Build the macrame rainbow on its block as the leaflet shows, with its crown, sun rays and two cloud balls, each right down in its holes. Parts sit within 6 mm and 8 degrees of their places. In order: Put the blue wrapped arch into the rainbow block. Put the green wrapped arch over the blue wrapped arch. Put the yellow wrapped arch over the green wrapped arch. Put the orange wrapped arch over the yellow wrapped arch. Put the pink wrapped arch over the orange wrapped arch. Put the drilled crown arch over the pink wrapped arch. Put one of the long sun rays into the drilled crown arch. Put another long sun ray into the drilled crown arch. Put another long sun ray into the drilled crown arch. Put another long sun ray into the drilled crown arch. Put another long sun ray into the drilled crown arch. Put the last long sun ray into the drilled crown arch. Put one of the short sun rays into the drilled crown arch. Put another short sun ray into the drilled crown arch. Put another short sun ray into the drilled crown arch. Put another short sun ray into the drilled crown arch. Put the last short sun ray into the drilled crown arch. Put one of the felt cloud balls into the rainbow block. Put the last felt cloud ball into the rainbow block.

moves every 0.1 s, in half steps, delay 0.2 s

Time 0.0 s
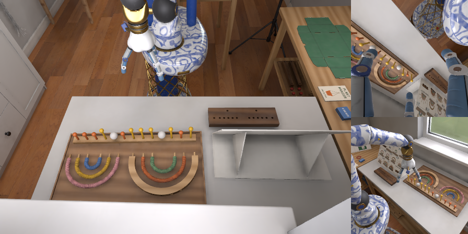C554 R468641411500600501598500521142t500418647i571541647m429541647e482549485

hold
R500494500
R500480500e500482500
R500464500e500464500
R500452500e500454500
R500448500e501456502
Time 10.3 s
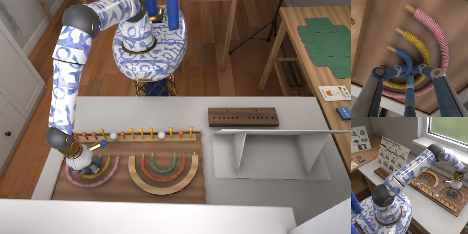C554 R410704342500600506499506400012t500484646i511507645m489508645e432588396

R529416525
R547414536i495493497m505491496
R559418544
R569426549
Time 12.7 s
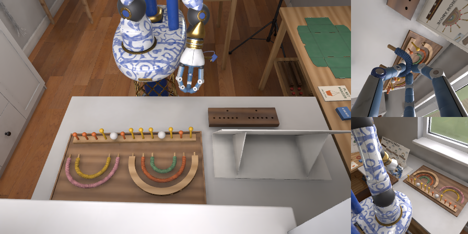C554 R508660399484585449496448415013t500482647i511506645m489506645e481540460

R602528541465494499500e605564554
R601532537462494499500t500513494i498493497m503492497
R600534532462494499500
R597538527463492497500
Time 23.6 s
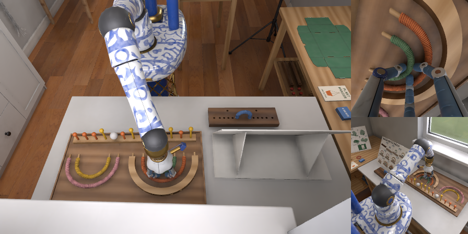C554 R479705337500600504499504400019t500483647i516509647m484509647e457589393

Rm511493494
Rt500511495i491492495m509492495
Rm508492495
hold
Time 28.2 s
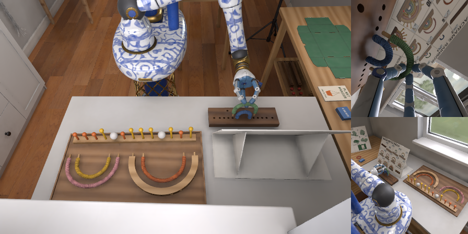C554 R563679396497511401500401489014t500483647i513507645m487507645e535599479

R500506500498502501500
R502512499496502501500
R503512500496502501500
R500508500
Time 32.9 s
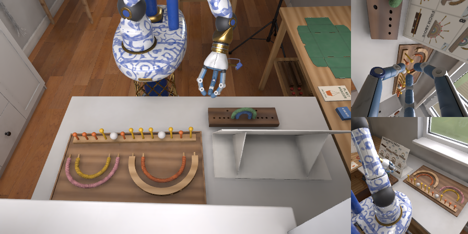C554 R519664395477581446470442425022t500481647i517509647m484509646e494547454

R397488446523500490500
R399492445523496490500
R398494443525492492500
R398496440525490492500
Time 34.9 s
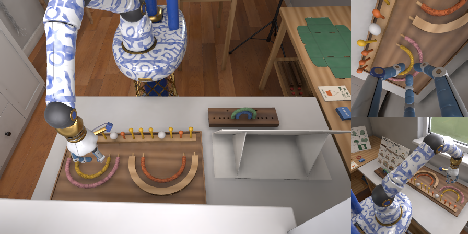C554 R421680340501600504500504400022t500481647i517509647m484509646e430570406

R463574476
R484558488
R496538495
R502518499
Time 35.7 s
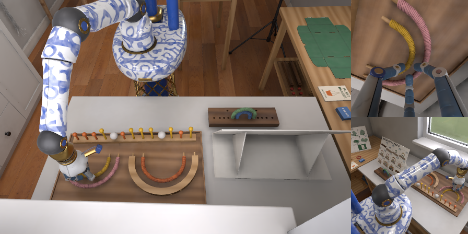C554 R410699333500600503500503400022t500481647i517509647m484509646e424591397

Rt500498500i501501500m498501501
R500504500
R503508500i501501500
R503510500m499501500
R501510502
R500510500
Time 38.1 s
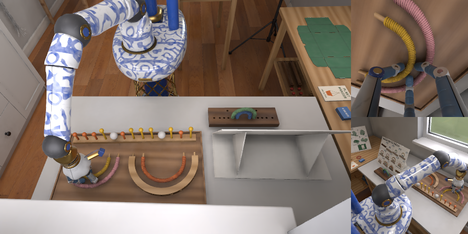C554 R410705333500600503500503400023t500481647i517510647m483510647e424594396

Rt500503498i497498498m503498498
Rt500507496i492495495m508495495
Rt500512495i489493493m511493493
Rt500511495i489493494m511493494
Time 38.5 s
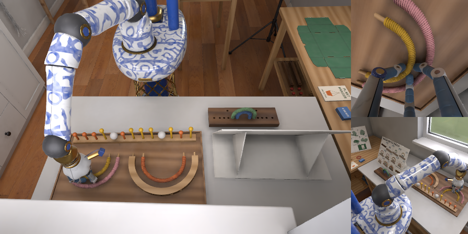C554 R410705333500600503500503400018t500482647i514509647m486508647e424594396

hold
Rm510492494
Ri492492495
hold
hold
Rm508492495
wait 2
R500496500
R501484502i493491495m508491495
R503468503
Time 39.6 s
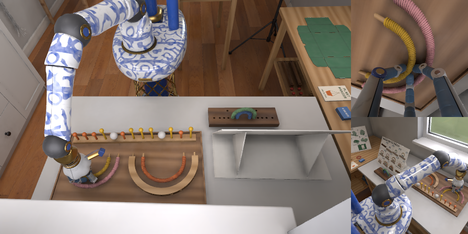C554 R410705333500600503500503400014t500484646i512508645m488508646e424594396

R507444508
R519428518
R539422535
R555426551
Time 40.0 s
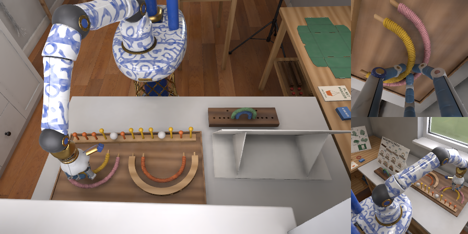C554 R412694335500600502499502400014t500483646i513507645m488508645e425585399

R565432560
R571440563t500511495m507491495
R576448563
R579454564502502499500
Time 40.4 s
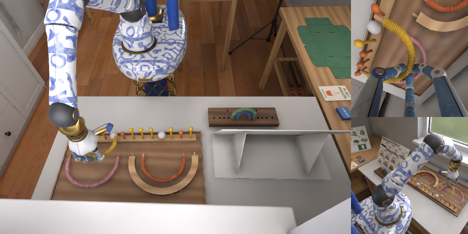C554 R423681345499600502499502400014t500483646i513507645m488508645e430570406

R581458565497508500500
R581462565490512501500
R579466564482518500500i494492496m506491495
R579470561476524500500
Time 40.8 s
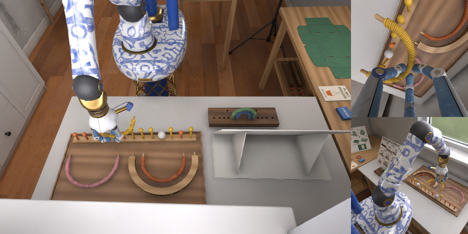C554 R442671360499600498495498400014t500483646i513507645m488507645e442552421

R581474559473524502500
R582476561473522505500
R584478560473520505500
R581480557474518507500e560478572
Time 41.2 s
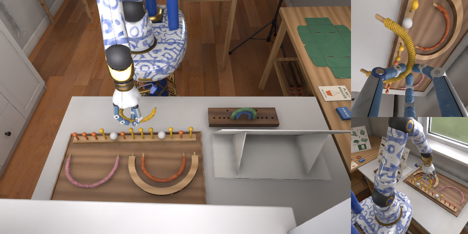C554 R456666371495598481480480404014t500483647i513507645m488507645e452543433

R581484554477514507500e554486565
R583486553475512508500t500512494i495492496m505491496e550492557
R587488554473512508500e546496547
R594490556471510509500e551502538
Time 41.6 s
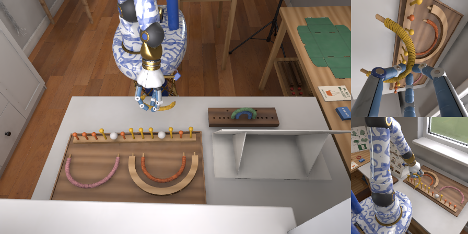C554 R473662382487592464471461412014t500483647i513507645m488507645e465538449

R601492555469508511500e564510531
R603494554469506511500
R601496552469504511500
R603500551471500512500
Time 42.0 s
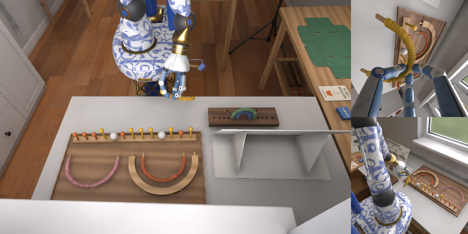C554 R495659394476579443470439427015t500482647i513507645m487507645e480539459

R603504548471496512500
R603506545469494511500
R603510543468492512500
R605514538468488512500
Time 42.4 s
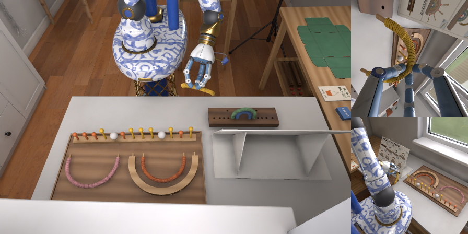C554 R514659403471564429476424440015t500482647i513507645m487506645e494545463

R605518533468484509500
R603522524470482508500
R601528516470480508500
R599532504468478506500
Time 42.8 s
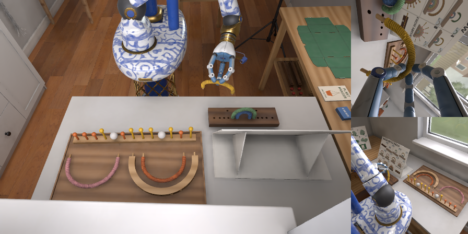C554 R537661410474544414487410458015t500482647i513507645m487506645e514559471

R590536488470474505500t500513494i496492497m504492497
R576540471471474504500
R556540454476476503500
R528536441482480500500
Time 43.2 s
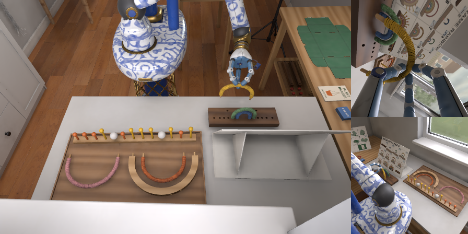C554 R557668409486523404497403477015t500483647i513507645m487507646e527579479

R510526441489486499500
R500516455
R499508472
hold
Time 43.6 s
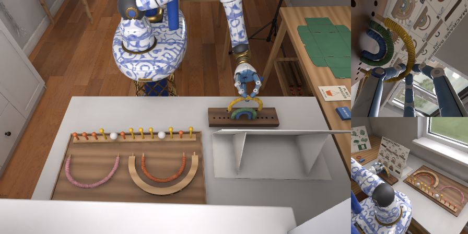C554 R563674399497511401499401489015t500483647i513507645m487507646e533594478

R498500494
hold
hold
R499498498498500501500
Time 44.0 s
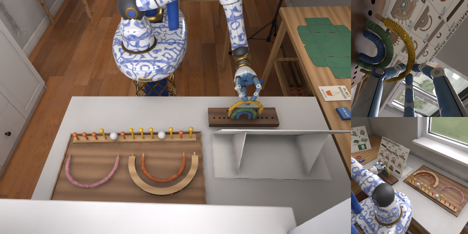C554 R563675396497511401499401489015t500483647i513507645m487507646e534595477

R500500500
R498506501497500500500
R498510501496500501500
R498508501
R498506501497502500500
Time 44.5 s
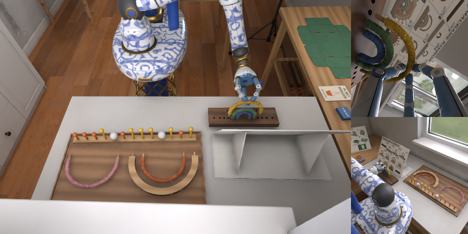C554 R563675396497510401500400490015t500483647i513507645m487507646e534596477

hold
hold
hold
hold
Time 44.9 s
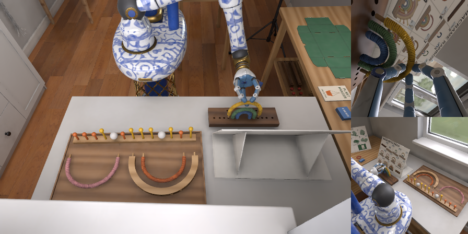C554 R563677396496508400500400492015t500483647i513507645m487507646e535599477

R500502500
R500504500
R499506498
R499506498
R500506500
R500508500
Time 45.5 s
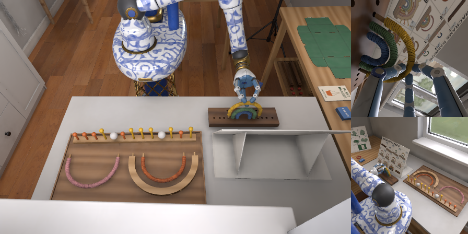C554 R563678396496508400500400492015t500483647i513507645m487507646e535599477

R500510500
R500510500
hold
hold
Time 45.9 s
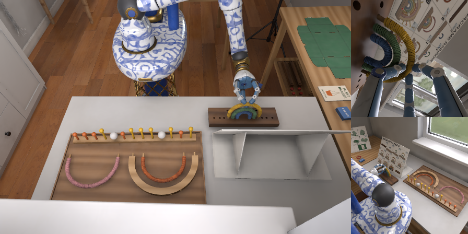C554 R563679396496508400500400492015t500483647i513507645m487507646e535601477

hold
R499500498506500500500t500507497i498496498m502496498
R500500500510500499500t500499500i499500500m501500500
R498500501516500500500i501500500m499500500
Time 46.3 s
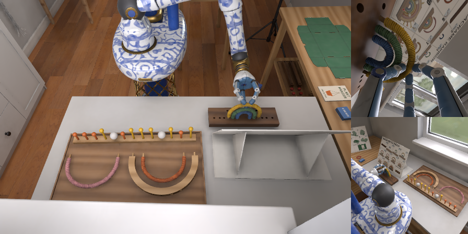C554 R563680396496509400500400491015t500483646i513507646m487507646e535601477

R498500501524500500500t500498500i502500500m498500500
R500502500531500499500
R500506500534500500500
R501508502533500501500t500496501
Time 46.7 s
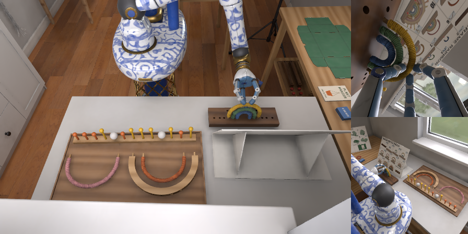C554 R563680396497521402500402479017t500483646i514509646m486509646e534595475

R501508502530500501500t500494502i502498500
R500504500523500499500i501499500
R500504500517500498500
R500500503510500499500t500501500
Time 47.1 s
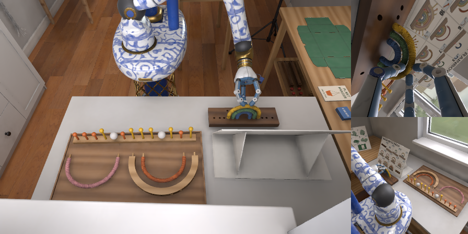C554 R563682397497542409500409458020t500480647i515508646m485508646e530585469

R500498506
R499494514
R500488524503500500500m500498500
R496476535506500500500
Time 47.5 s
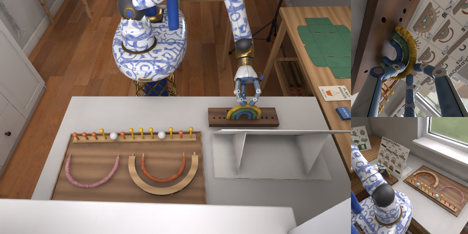C554 R563682398497547412499412453021t500480647i515509646m485509646e528581467

R489464539508500501500m499500500
R467452526516500500500i501501500m498501500
R446446508524500500500m498502501
R426446482530500501500i501502501
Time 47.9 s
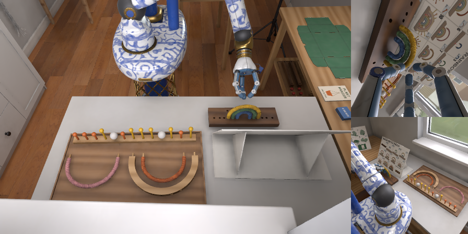C554 R561677405497552414500414448020t500480647i516508646m485508646e525575469

R415450463534500500500
R410458448534502500500
R411466440534502500500
R414476432534500500500
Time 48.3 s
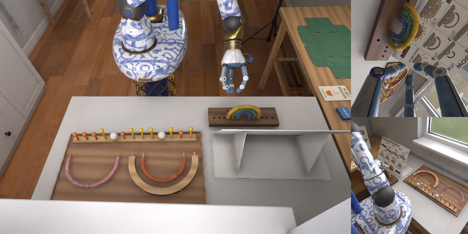C554 R546666401498569428499428431023t500480647i517510647m483510647e509556462

R417484426534500500500
R419492422533500501500
R420496421533500501500
R423502418534498500500
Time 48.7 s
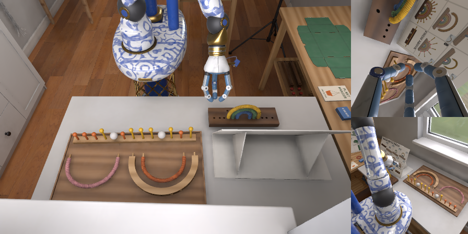C554 R527663388498585447499447415023t500480647i517510647m483510647e490545452

R425508417534498500500
R426516416534498500500
R428520414534500500500
R429526413534500500500
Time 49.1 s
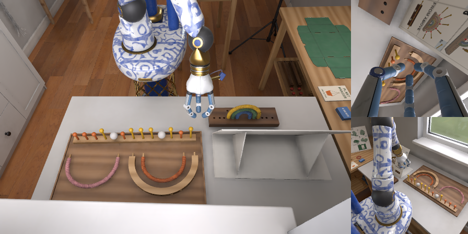C554 R512664371499595469499469405023t500480647i517510647m483510647e477545436

R434530415531498499500
R436536418520498499500
R439542421510500499500
R442548421
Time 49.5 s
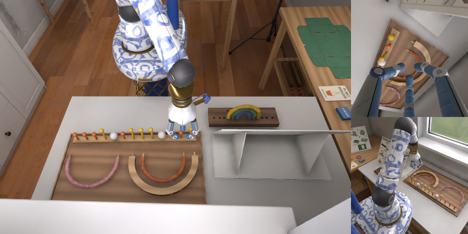C554 R498670354500600492500492400023t500480647i517510647m483510647e465556416

R446554423
R451562429
R458570436
R469574453
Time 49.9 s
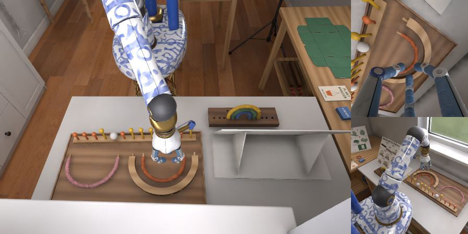C554 R486680338500600496499496400023t500480647i517510647m483510647e459569403

R481572469
R493554485
R499534496
R500516500
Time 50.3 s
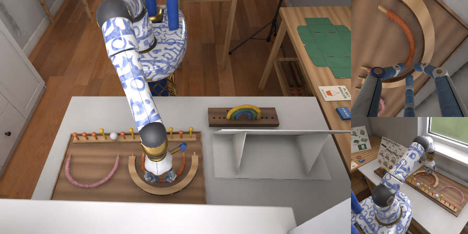C554 R480697329500600496499496400023t500480647i517510647m483510647e457586394

hold
hold
hold
R500502500t500499500i501500500
R500506500500498500500
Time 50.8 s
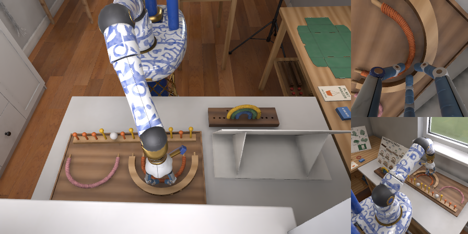C554 R480699329500600495499495400023t500480647i517510647m483510647e457587393

R500508500
R500510500
R500510500
R500510500
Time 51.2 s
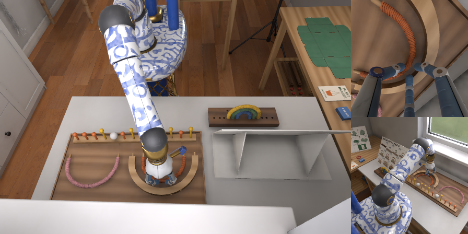C554 R480700329500600495500495400024t500480647i518510647m483510647e457588393

R500510500
R500510500
R500510500
R500508500
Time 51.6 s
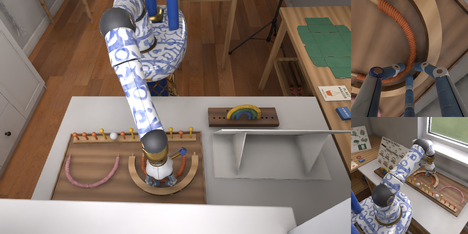C554 R480702329500600495500495400024t500480647i518510647m483510647e457590393

R499508498
R499508498
R500510500
R501510502
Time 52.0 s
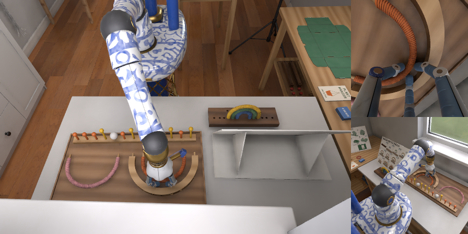C554 R480704328500600495500495400024t500480647i518510647m483510647e458591392

R500500500m499501500
R500498500
hold
hold
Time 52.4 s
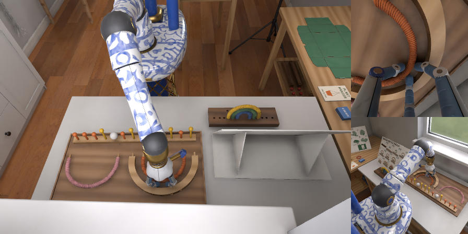C554 R480705328500600495500495400024t500480646i518510647m483510647e458592392

hold
hold
R500500503508500501500t500503500i497498500m504498500
R500500506514500501500t500505500i495497500m505497500
R498500504511500501500t500505500m505497500
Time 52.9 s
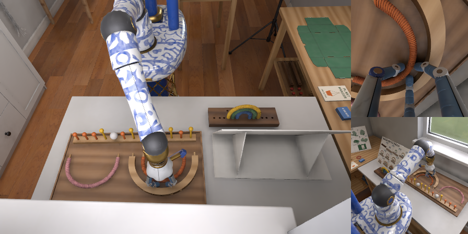C554 R480705328500600495500495400025t500480647i518510647m482510647e458591392

Rt500501500i498499499m502499499
R500500500t500504497i494496496m506496496
Rt500508496i489493494m511493494
Rt500511495i488492493m512492493
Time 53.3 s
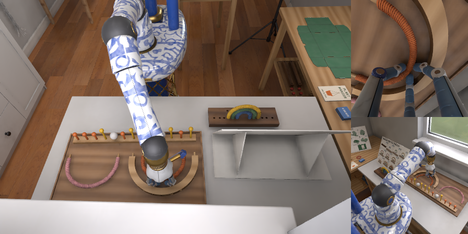C554 R479705329499600502500502400019t500482647i515509647m485509647e458595391

Rt500511495i490493494
Ri492493495m508493495
R500496500t500511495m508492495
R500486500i493492496
R501474502
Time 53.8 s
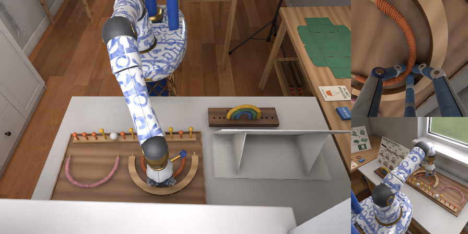C554 R479705329499600502500502400013t500483646i511508645m489508645e458595391

R502450506
R506428513
R516414531i494491495m507491495
R527412546
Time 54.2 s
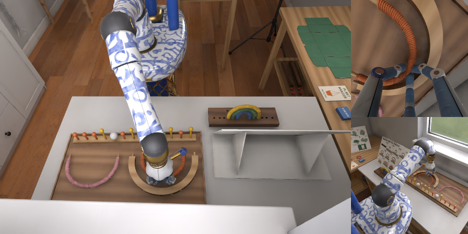C554 R480699330499600502500502400013t500483646i511508645m489508645e458590392

R534412558
R538416562
R542422567497500500500
R546428571492500499500i495492496m506492496
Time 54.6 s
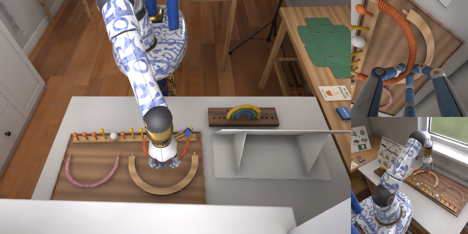C554 R485681338500600501501501400013t500482647i511507645m489507645e458573401

R547432576483500499500
R550436579473500500500
R553442579466500500500
R553446579464500502500
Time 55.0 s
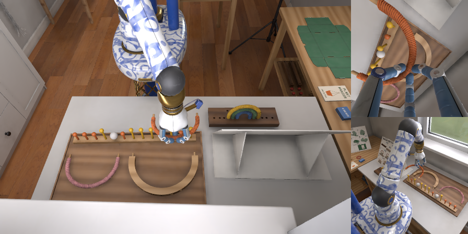C554 R494665353500600493500493400013t500482647i511507645m489507645e462556416

R555450579463500500500
R557454580465502499500t500512494i496491496m505491496
R561460582465502499500
R564468582464502502500
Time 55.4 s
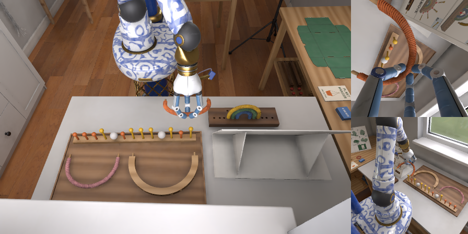C554 R505654368499594467501467406013t500482647i511507645m489507645e468542439

R568476581464502502500
R571480579463502500500
R573488577462500499500t500514494i497492497m504492497e541508517
R576496575462500499500
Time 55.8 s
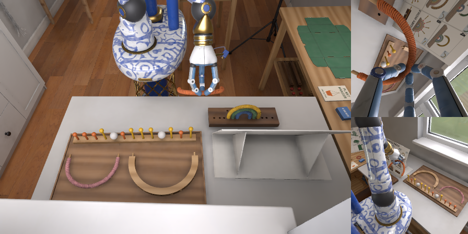C554 R518646385498582443500443418013t500482647i512506645m489506645e473538456

R580506571462502499500
R582518567462502499500
R581532559460502500500
R582546551462500502500
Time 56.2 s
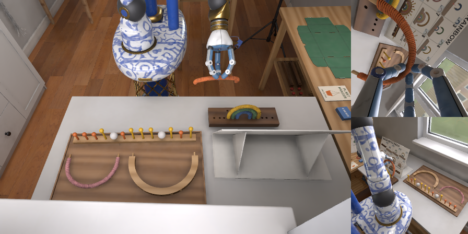C554 R534644400499563422500422437014t500482647i512506645m489506646e485541458

R580560534463500500500
R574572515462500499500
R562578492463500500500
R547578469464500502500
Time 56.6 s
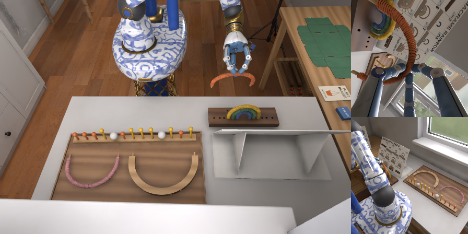C554 R552652410498539408500408461014t500482647i512506645m489506646e511558461

R526562445472500501500
R510546435480500499500
R500528445489500499500
R496516461
